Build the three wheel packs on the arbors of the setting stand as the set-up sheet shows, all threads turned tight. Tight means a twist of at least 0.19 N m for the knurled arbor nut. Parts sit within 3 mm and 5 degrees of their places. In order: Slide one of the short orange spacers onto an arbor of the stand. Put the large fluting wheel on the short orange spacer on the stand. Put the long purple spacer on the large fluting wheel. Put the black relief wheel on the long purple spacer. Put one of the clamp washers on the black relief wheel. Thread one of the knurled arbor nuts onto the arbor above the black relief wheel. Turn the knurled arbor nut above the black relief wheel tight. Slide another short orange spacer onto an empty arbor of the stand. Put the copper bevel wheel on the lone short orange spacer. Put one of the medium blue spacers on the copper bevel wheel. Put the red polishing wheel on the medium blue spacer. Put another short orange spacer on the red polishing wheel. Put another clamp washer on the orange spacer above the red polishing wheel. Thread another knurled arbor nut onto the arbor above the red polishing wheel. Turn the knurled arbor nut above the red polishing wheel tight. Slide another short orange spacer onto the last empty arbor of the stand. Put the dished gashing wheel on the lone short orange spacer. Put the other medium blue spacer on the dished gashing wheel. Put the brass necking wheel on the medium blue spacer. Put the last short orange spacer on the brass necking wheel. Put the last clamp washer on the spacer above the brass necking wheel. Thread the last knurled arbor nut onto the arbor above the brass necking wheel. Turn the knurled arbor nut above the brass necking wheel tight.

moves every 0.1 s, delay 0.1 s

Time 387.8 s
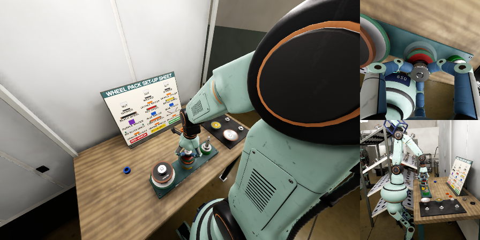C544 R507639331499600500594501533032t500476632i521512632m480512632e529513276 E464544

R500499501500540501500
R500500501500536501500t500517489i476487481m521486484
R500500501500532500500i475489481
R500500501500528500500
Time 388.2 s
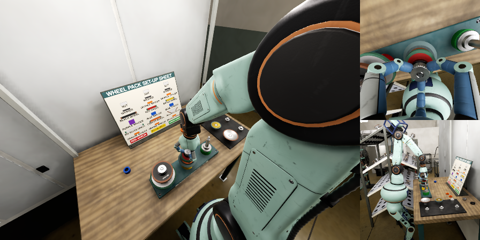C544 R507639331499600500597501476032t500476632i523509632m482514631e529513276 E464544

R500500501500524500500i473492481m519483484
R500500501500522500500
R500500501499519501500i471496480m516478484
R500500501499512501500
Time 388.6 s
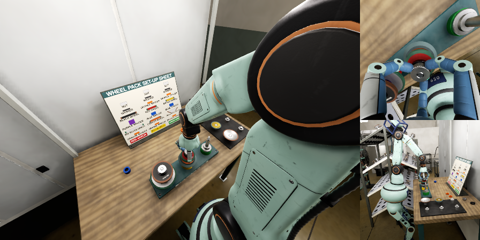C544 R507639331500600500583500445033t500476632i524505632m484519631e529513275 E464544

R500500500i470499480m515474483
R500500500501502500500
Ri470501481m514472482
Ri470502481
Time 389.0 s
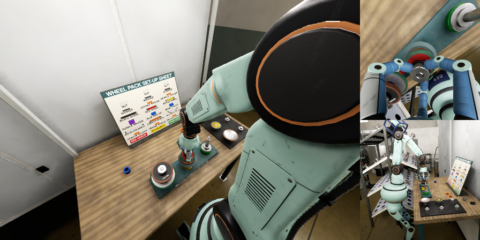C544 R507639331499600500580501440033t500476632i524504632m484520631e529513276 E464544

Rt500513492i475500485m512478487
R500499500t500505497i492499496m505493497
R500498500t500499500i501500500m499500500
R500497500t500497500i503502500m497501500
R500495500t500495500i505503500m495502500
R500486501500497500500t500492500i506508500m492501500
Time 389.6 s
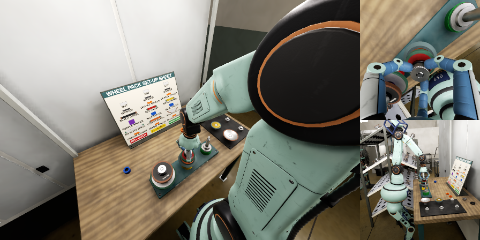C544 R507639331499600500579501439036t500475632i525504632m483521632e529513275 E464544

R499477506500492500500t500495500i503509500m492497500
R499479520500488500500i500508501m494496501
R498488533500484499500m497496501
R497502541500483499500i499502500
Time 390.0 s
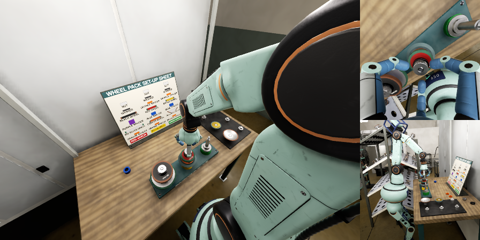C544 R506631335499600501586501448048t500468632i529513632m474519632e530513273 E464544

R497512542500483500500t500500501i499501500m499498500
R498518541500482500500
R498520538501482500500
R497522538501483500500
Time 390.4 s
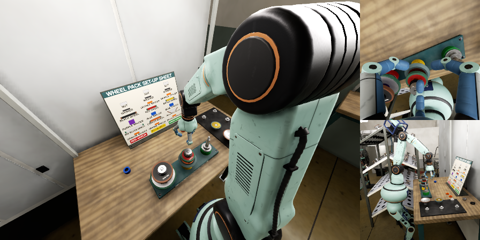C544 R505635353499600499596500473048t500468633i528516633m473516633e525517289 E464544

R497523538501483500500
R498524538501482500500
R498524537501482500500
R498524537501482500500
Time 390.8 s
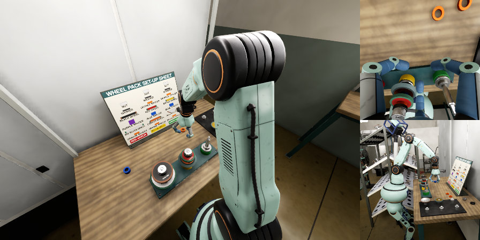C544 R504644369500600499600500499048t500468633i528516633m473516633e521525307 E464544

R497523537501483500500
R497524537501483500500
R498525536502483500500
R498527535502482500500
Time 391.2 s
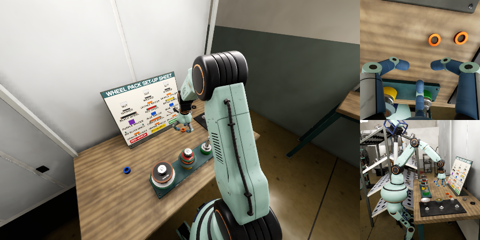C544 R503655386500600499597501526048t500468633i528516633m473516633e518537322 E464544

R498528530501483500500
R499526520501487500500
R499521511501491500500
R499511505
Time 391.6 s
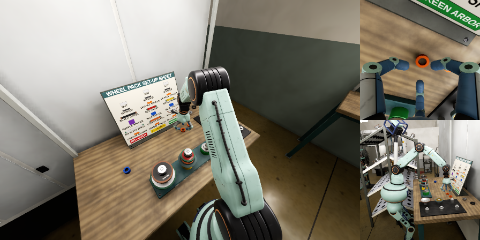C544 R502667398500600499587500549048t500468633i528516633m473516633e517549333 E464544

hold
R500500500
hold
R500501500t500504500i496498500m504498500
